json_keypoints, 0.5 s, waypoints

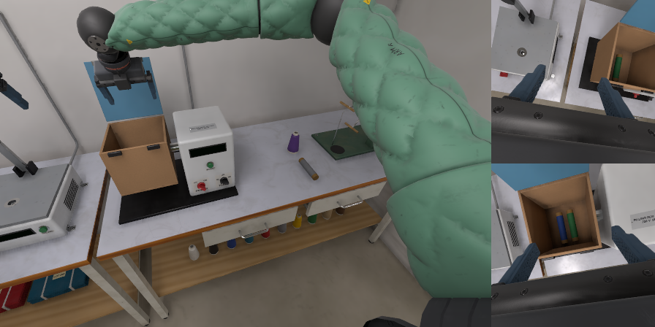R 854 97 1315, 43 0 -90, 1 -100 0, 110. L 799 380 1354, 50 0 -86, 1 -100 0, 80. Camera 146 -22 1598, 72 -25 -65, -32 -95 1
{"right": {"points": [802.2, 96.8, 1423.0, 853.8, 161.5, 1314.6, 854.7, 31.9, 1315.2]}, "left": {"points": [738.6, 379.5, 1457.5, 799.2, 329.9, 1353.8, 798.5, 429.7, 1353.7]}}

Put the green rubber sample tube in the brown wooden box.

{"right": {"points": [801.6, 96.1, 1423.9, 853.9, 160.7, 1315.7, 854.6, 31.1, 1316.3]}, "left": {"points": [738.8, 379.1, 1457.5, 799.4, 329.6, 1353.7, 798.8, 429.4, 1353.7]}}
